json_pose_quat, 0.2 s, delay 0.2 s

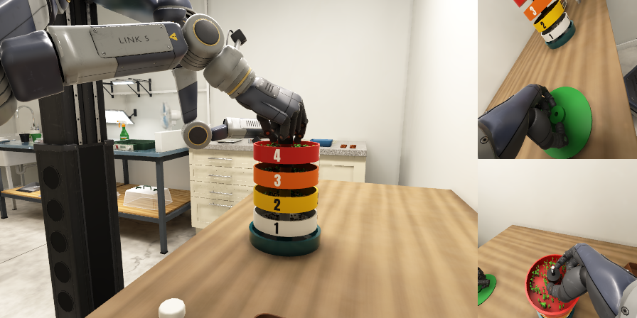R 472 -4 217, 0 59 -81, 100 1 0, 20, tips 16 22 124, 15 69 126, 7 45 62, -10 43 56, -22 42 51. L 406 335 -1, 0 0 -100, -57 82 0, 21, tips 17 -21 106, 17 -70 107, 6 -44 74, -10 -40 66, -21 -39 60. Base. Camera 605 -563 268, -38 91 -16, 92 38 -1
{"right": {"position": [0.472, -0.004, 0.217], "rotation": [0.221, -0.670, -0.674, -0.220], "gripper": 0.020, "thumb": [0.016, 0.022, 0.124], "index": [0.015, 0.069, 0.126], "middle": [0.007, 0.045, 0.062], "ring": [-0.010, 0.043, 0.056], "little": [-0.022, 0.042, 0.051]}, "left": {"position": [0.406, 0.335, -0.001], "rotation": [0.000, -0.301, 0.954, 0.000], "gripper": 0.021, "thumb": [0.017, -0.021, 0.106], "index": [0.017, -0.070, 0.107], "middle": [0.006, -0.044, 0.074], "ring": [-0.010, -0.040, 0.066], "little": [-0.021, -0.039, 0.060]}, "base": [0.000, 0.000, 0.000]}

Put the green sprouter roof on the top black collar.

{"right": {"position": [0.473, -0.026, 0.236], "rotation": [0.220, -0.667, -0.677, -0.218], "gripper": 0.027, "thumb": [0.015, 0.018, 0.124], "index": [0.015, 0.075, 0.125], "middle": [0.007, 0.044, 0.072], "ring": [-0.010, 0.040, 0.064], "little": [-0.021, 0.040, 0.057]}, "left": {"position": [0.406, 0.335, -0.002], "rotation": [-0.001, -0.301, 0.953, 0.001], "gripper": 0.004, "thumb": [0.017, -0.029, 0.104], "index": [0.018, -0.063, 0.105], "middle": [0.006, -0.044, 0.072], "ring": [-0.010, -0.040, 0.063], "little": [-0.021, -0.039, 0.057]}}
